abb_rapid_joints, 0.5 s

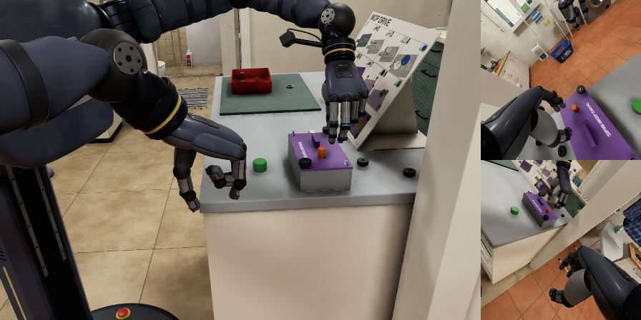R joints 100 54 -95 127 77 -56 32, 452 -107 1006, 0 0 -100, 69 72 0, 27, tips 15 17 124, 15 75 125, 6 43 74, -10 41 66, -21 39 59. L joints 109 53 -118 90 129 -50 -48, 562 225 981, 0 0 -100, -36 93 0, 40, tips 15 -19 124, 24 -75 126, 7 -74 125, -10 -40 66, -21 -39 60. Torso joints 674. Base. Camera 656 -509 1286, -34 83 -45, 93 36 -4
T_ROB_R: MoveAbsJ [99.5,54.4,-95.3,126.9,77.1,-56.0,32.1], vmax, fine, tool0;
T_ROB_R: g_MoveTo 26.8;
T_ROB_R: Set_thumb [15.3,17.5,124.4];
T_ROB_R: Set_index [15.2,75.4,125.2];
T_ROB_R: Set_middle [6.5,43.1,73.7];
T_ROB_R: Set_ring [-9.8,40.6,65.6];
T_ROB_R: Set_little [-21.5,39.3,59.5];
T_ROB_L: MoveAbsJ [109.4,53.0,-117.7,90.3,128.9,-50.2,-47.9], vmax, fine, tool0;
T_ROB_L: g_MoveTo 40.2;
T_ROB_L: Set_thumb [15.0,-19.3,124.0];
T_ROB_L: Set_index [23.7,-74.5,125.7];
T_ROB_L: Set_middle [6.6,-74.5,125.0];
T_ROB_L: Set_ring [-9.7,-40.0,66.1];
T_ROB_L: Set_little [-21.3,-38.8,59.5];
Set_torso [673.7];
Set_base [0.0,0.0,0.0];

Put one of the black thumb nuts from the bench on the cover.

T_ROB_R: MoveAbsJ [99.4,54.3,-95.4,126.9,76.9,-55.9,32.1], vmax, fine, tool0;
T_ROB_R: g_MoveTo 26.6;
T_ROB_R: Set_thumb [15.2,17.6,124.4];
T_ROB_R: Set_index [15.2,75.2,125.2];
T_ROB_R: Set_middle [6.5,43.4,73.5];
T_ROB_R: Set_little [-21.1,38.5,58.9];
T_ROB_L: MoveAbsJ [124.1,45.2,-140.3,94.8,100.7,-29.3,19.3], vmax, fine, tool0;
T_ROB_L: Set_thumb [15.1,-19.3,124.0];
T_ROB_L: Set_index [24.2,-75.2,125.3];
T_ROB_L: Set_ring [-9.8,-39.9,66.1];
T_ROB_L: Set_little [-20.8,-38.8,59.0];
Set_base [0.0,-0.1,0.0];
